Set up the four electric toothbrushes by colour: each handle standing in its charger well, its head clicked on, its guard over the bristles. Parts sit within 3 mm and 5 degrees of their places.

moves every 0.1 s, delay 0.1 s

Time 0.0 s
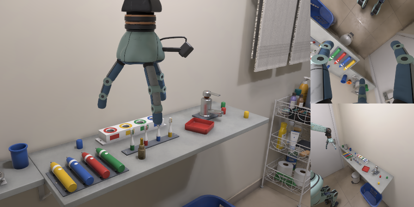C518 R493545384501600500443500418142t500418647i571541647m429541647e570459351

hold
B502498498
B507494493
B513487487
B519480481
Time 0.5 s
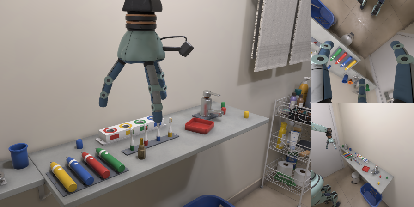C518 R493545386500600500442501418142t500418647i571541647m429541647e570459353

B524475475
B529471470
B532467467
B533465466
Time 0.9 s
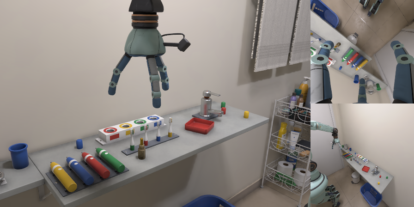C518 R494545407500600500437500423142t500418647i571541647m429541647e569459368

B534464465
B533465465
B531467467
B528471471
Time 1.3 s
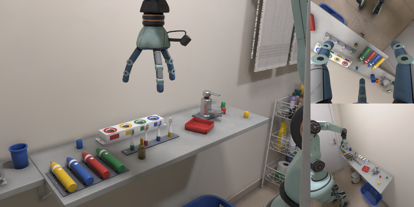C518 R500545442501600500428500431142t500418647i571541647m429541647e569459391

B524476475
B519481480
B513487486
B507493493
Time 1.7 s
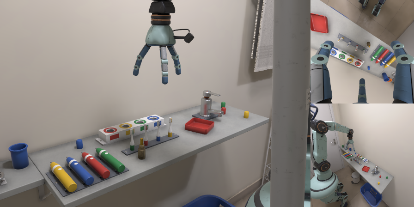C518 R505545462501600500423500436142t500418647i571541647m429541647e570459408

hold
hold
hold
hold
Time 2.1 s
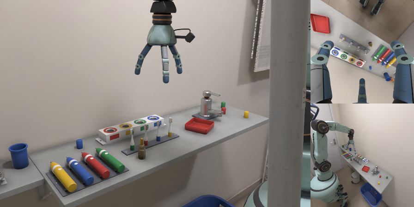C518 R505545463501600500423500437142t500418647i571541647m429541647e571459410

hold
R498498500500504500500t500512500i490494500m510494500
R495496498500509501500
R490498497500516501500t500510499i491495499m509495499
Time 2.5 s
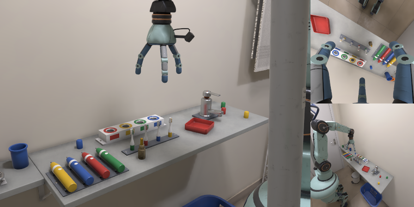C518 R505545463501600500421500438141t500422647i568539647m432539647e571459410

R485501497499523501500t500507499i491495499m509495499
R480508496498529500500t500506500i490495500m510495500
R478514495498533499500t500505500i490494500m510494500
R478518495497534498500t500506500i489494500m511494500
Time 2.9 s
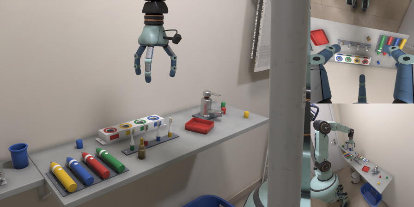C518 R498546461500600498403500474109t500435647i553531647m447531647e567460412

R479520495497535497500t500507500i490494500m510494500
R480521495498535497500t500508500i490494500m510494500
R480521495498535497500t500509500i490494500m510494500
R481521495498535496500t500509500i490494500m510494500
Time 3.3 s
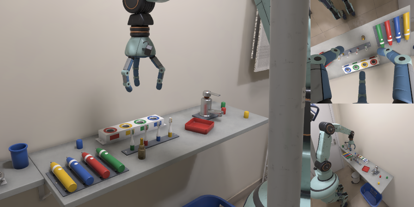C518 R488555459503600495404504527084t500444647i541524647m459524647e558464417

R481522496499535496500t500509500i491495500m509495500
R481522496500535496500t500511500i496497500m504497500
R482522496500535496500t500512500i496498500m504498500
R483522496500535495500t500504500i499499500m501499500
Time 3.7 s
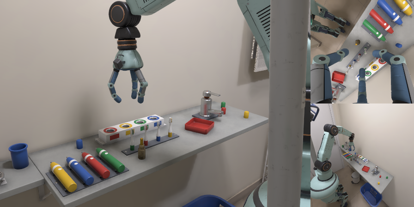C518 R480565456506599491431510572062t500457647i532518647m468518647e548469421

R483522496500535495500t500508498i486492496m514492496
R482523496500535495500t500505500i499500500m501500500
R483523496501535495500t500509498i490495497m510495497
R484523496502535495500t500501501i506503502m495503502
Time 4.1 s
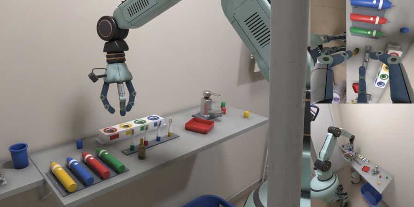C518 R473575454509599488478514597046t500466646i525515645m475515645e539476425

R484523496502535495500m495503501
R485523496502535494500
R486524497502535494500
R487524497502534494500i501501500
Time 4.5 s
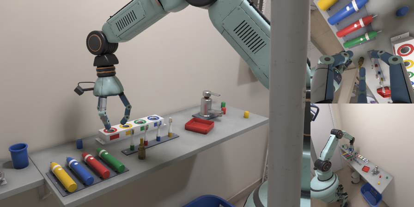C518 R466585452511598486531510594052t500466647i529517647m471517646e531483427

R489525497502533494500
R491525498502528495500
R494523499502522496500
R497517499501514498500
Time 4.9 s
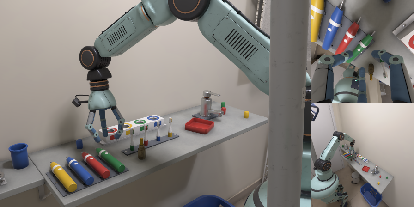C518 R462596451513598484571502571053t500466647i530517647m470517646e524491429

R498511499501507499500
R500506500
R500503500500501500500
hold
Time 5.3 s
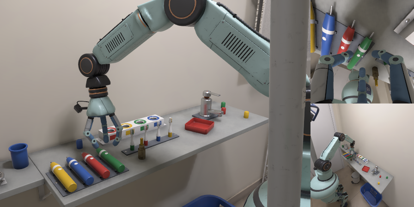C518 R461600451513598484577500563053t500466647i530517647m470517646e521494430

hold
hold
R500505501
R500511502
R499518502
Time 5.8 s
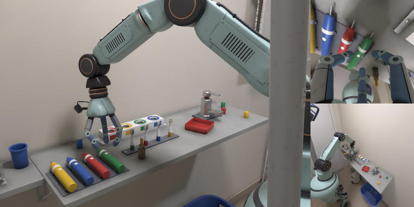C518 R461601451513598484578500563053t500466647i530517647m470517646e521495430

R499521502i499499500
R500518501t500506498i492495497m507496498
R500512501t500502500i497499500m502498500
R500506500t500507498i491495497m509495497
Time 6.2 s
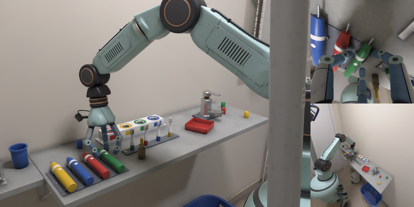C518 R461609451513598483578500563052t500466647i529517647m471517646e518499432

Rt500499501i501501501m499501501
Rt500504501i498498501m502499501
Rt500509501i493496502m507496502
Rt500511500i492495501m509495501
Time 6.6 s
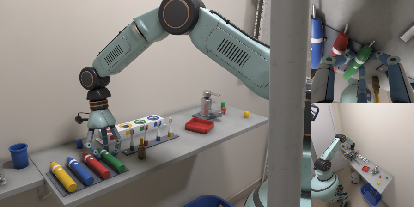C518 R461611451513598484578500563041t500471646i523514646m475515646e518500432

Rt500503499i497498499m503498499
Rt500511494i489493493m510492493
Rt500519490i480487486m519487487
Rt500516492i486489491m512490492
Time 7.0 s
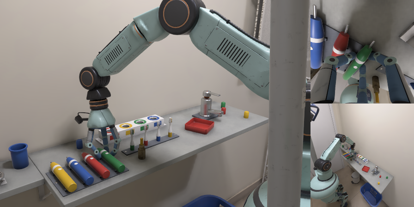C518 R461611451513598484578500563032t500474648i519512647m481513647e518500432

Rt500515493i491489494m506491496
Rt500516493i497489496m501491498
hold
hold
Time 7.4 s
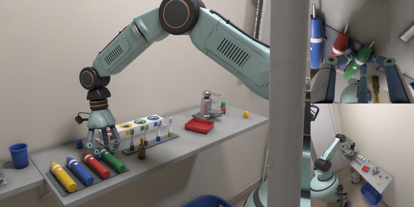C518 R461611451513598483578500563024t500474646i513511643m487511643e518500432

R500494500i497488496m501490498
R500487500501500501500
R501480501503499504500t500517492i498487496m500490498
R502473501504498507500
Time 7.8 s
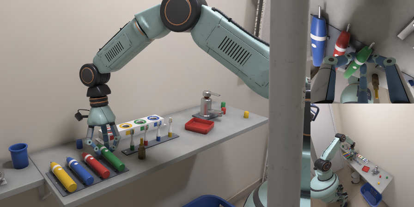C518 R461608452512598484578500563024t500474646i513511643m487511643e519498431

R504469502506498510500t500520490i496485495m502488496
R506470504508498512500t500523489i494484494m504487495
R508471507509498514500t500525488i492483492m506485494
R509473509510498514500t500522489i493483492
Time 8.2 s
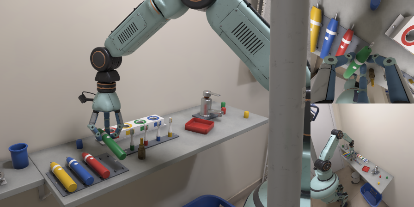C518 R462596453498600493575506565024t500474646i513510643m487511643e529484427

R511474510510499514500m505485494
R512474512511499514500i494483493
R513475514511499513500
R514477515511500513500t500523489i495483494m503486495
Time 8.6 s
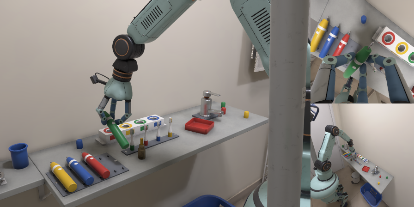C518 R466583459473596510571513569023t500473646i512510642m487510643e544472422

R515479517512501513500
R515480517512501512500i496482494m502485495
R516481519512501512500
R516482521512501512500
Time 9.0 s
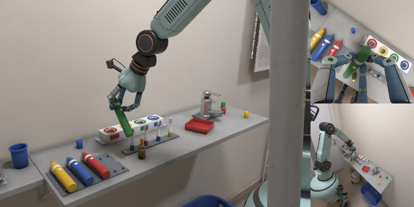C518 R472573467455585526569515571023t500473646i513509643m487509643e557464417

R517483523513502511500
R518485525514502511500i497483494m501485496
R518486526514502511500
R518487528514502510500
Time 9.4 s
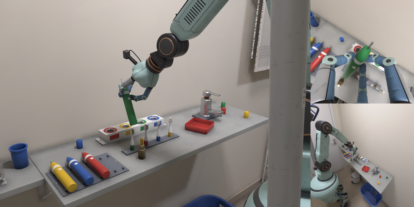C518 R478566478441569542568514572023t500473646i513509643m487509643e565461414

R518489530515503509500
R517493533515504509500
R515498535515504509500
R513504537515503508500
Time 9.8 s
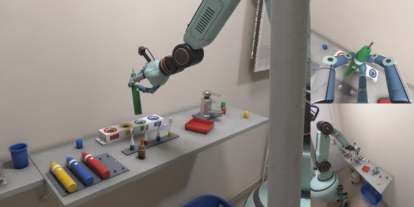C518 R485561492434549557569509572023t500473646i513509643m487509643e566461417

R509512536515503508500
R504520532514502507500t500525488
R501525524511501505500
R500525515507500503500
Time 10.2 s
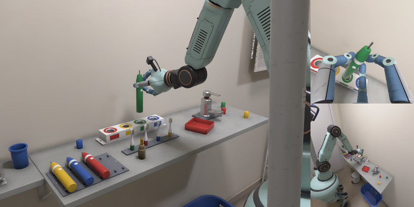C518 R488567507432529567571502571023t500473646i513509643m487509643e557470431

R500519507504500502500t500522489i499485495m499487497
R500511502t500518492i502489498m496490499
R500505500
R500503499t500521490i501488497m497490498
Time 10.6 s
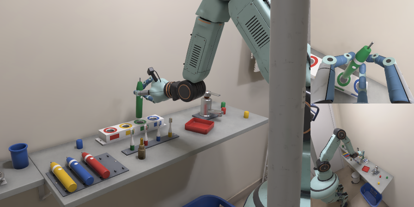C518 R488574510431523569571500571024t500472646i513509643m486509643e551478441

Rt500525488i498486496m500488497
Rt500526487i496484494m502487496
Rt500525488i495483493m503486495
Ri496483493
Ri497483494m502486496
hold
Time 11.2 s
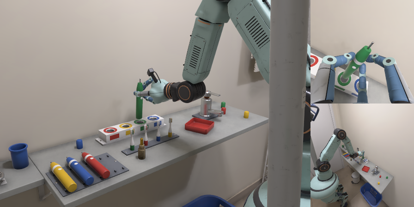C518 R488575510431523569571501571023t500473646i512509643m486509643e550478442

hold
R500501500500501500500m501485496
R500502500500502500500
R500504500499503499500
R501507499499503498500
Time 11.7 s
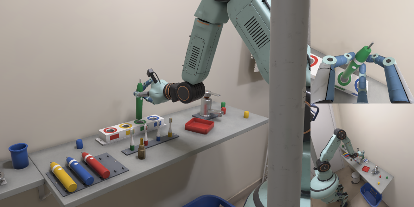C518 R488575510433524570572501569023t500473646i513509643m486509643e550479442

R501511499499503498500
R500514500
R500517500
R500518500
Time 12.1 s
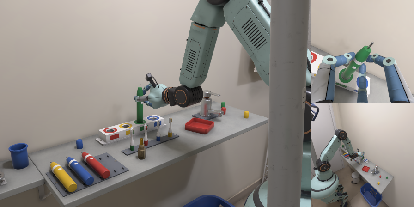C518 R488581510436526572574500567023t500473646i513509643m486509643e547481443

R500516500
R500511500
R500505500
hold
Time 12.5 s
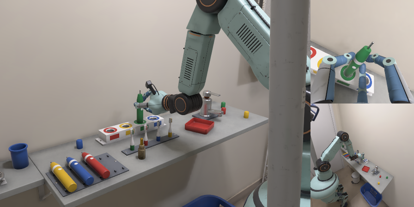C518 R488587510436526572574500567023t500473646i513509643m486509643e544486447

hold
Rt500513495i497494498m502495499
Rt500499500i499500500m501500500
Rt500498500i502501500m498501500
Rt500496500i504501500m496501500
Rt500495500i511504501m490504501
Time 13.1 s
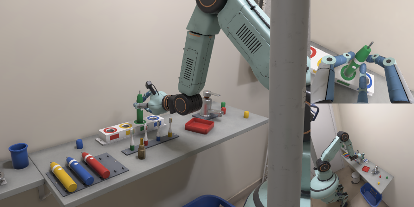C518 R488587510436526572574500567025t500471646i513510644m487510643e544486447

Rt500495500i513505502m487505502
Rt500499500i510504502m490504502
Rt500502500i506502502m494503502
Ri503501501
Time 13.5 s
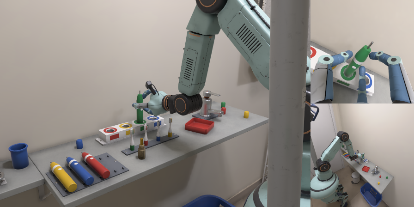C518 R488587510436526572574500567046t500465646i525515645m475514645e544486447

hold
hold
R503497495t500498500i502501500m498501500
R506494488499500500500
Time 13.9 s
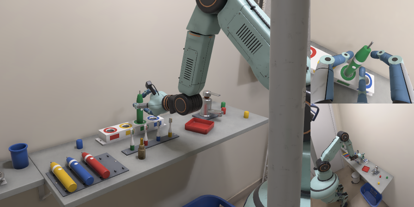C518 R488587510436526572574500567048t500468646i528516646m473516646e544486447

R510490479496500499500
R511486474493500497500
R509485470490500496500
R505486467486499495500
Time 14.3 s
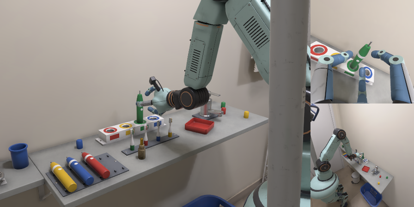C518 R493582500437533570575502567052t500466646i529517646m471517646e548479440

R498489466484498494500
R492492466483497493500
R486495468482496492500
R482497469482496492500
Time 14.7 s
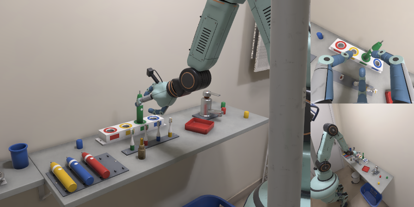C518 R492578485439555557573511567052t500466646i529517646m471517646e558466425

R480500471483496491500
R478502473484496491500
R476503475485497490500
R475504477485497489500
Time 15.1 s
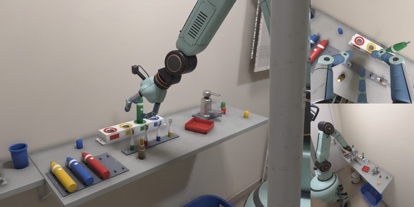C518 R483579472446574539571517568052t500466646i529517646m471517646e561463417

R474506477484497489500
R473506477485498488500
R473507477486498487500
R474508479487498487500
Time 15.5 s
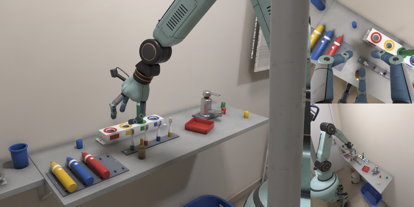C518 R473582461460590520573518566052t500466646i529517646m471517646e555465418

R474510481487498486500
R474511482488499486500
R474512483489499486500
R474514484489499485500
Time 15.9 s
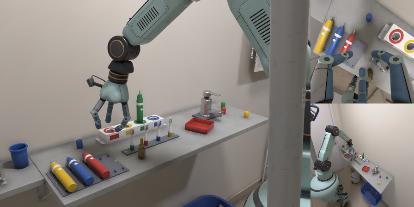C518 R462586452480598502575513565052t500466646i529517646m471517646e542473421

R476516485489500485500
R478519487490500485500
R483521490493501487500
R488521493495501489500
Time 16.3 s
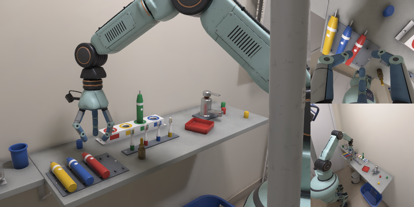C518 R453594445504599488577505564052t500466646i529517646m471517646e524488425

R494517496496500493500
R498512498498500497500
R499506500
R499503500
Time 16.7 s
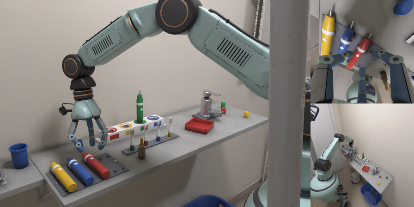C518 R451601443513598484578500563052t500466646i529517646m471517646e516499427

hold
hold
hold
R500505500
R500511500
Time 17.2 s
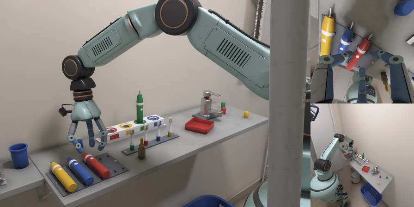C518 R451601443513598484578500563052t500466646i529517646m471517646e515499427

R500517500
R500521500
R500519500500499500500t500505499i493496498m507496498
R500512500t500503500i498499500m502499500
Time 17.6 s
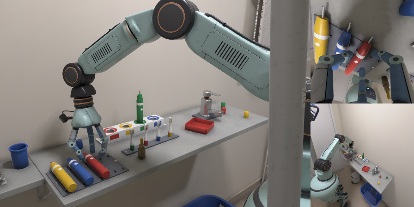C518 R451608443513598484578500563052t500466646i529517646m471517646e514503428

R500506500t500507498i491495497m509495497
Rt500499501i501501501m499501501
Rt500504499i494497499m506496499
Rt500511497i487493495m513492495
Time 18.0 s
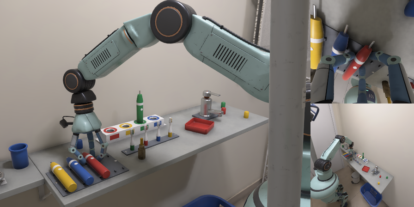C518 R451611443513598484577500564039t500471645i523513645m477513645e513504428

Rt500519493i478487489m523487489
Rt500519492i480488489m520488489
Rt500521491i484487491m514488492
Rt500523490i492487495m506488496
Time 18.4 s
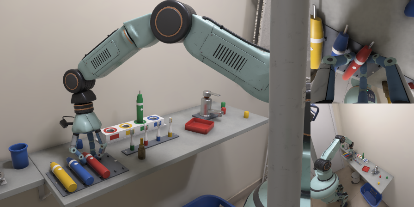C518 R451611443513598484577500564021t500474645i510511641m491510641e513504428

Ri495487496m504488497
Rt500522490i495486495m503487496
Ri495485494m503486495
R500499500
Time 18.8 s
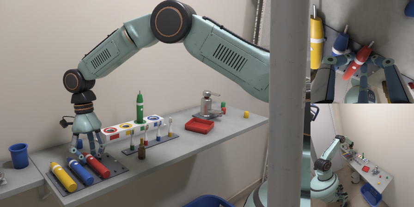C518 R451611443513598484577500564019t500474645i509510642m492510641e513504428

R500494500i496484494m502485495
R500488501500500502500
R501481502502500505500i498484495m501485496
R502477504503499508500
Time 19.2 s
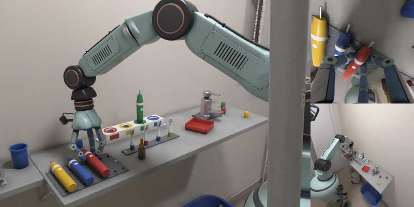C518 R451608444511598484577502564019t500473646i509510641m492509641e514503428

R503476506504499511500i499484495m500485496
R504478509506499514500
R505479511507499515500i500484495m499485496
R506481512508500515500t500524489i501484496m498484497
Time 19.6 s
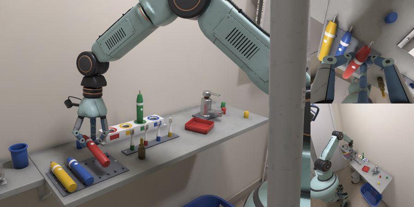C518 R451599447495599490575510565019t500473646i509509641m491509642e523490426

R506482514509500515500
R506482514509500515500i502483496m497484497
R505483515510500515500
R505484515511500514500
